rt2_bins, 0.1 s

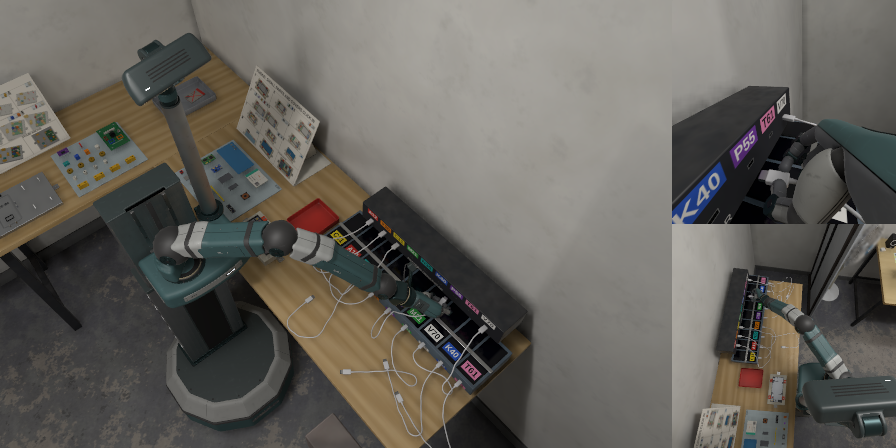R 627 575 123, -1 70 -72, 100 -1 -1, 4, tips 19 33 107, 20 59 109, 6 46 63. Base. Camera 1052 -147 1703, -46 34 -82, 63 77 -3

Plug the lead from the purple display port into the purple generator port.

0 129 131 127 128 128 128 255 128 128 128 128 128 128 128 128 128 128 128 128
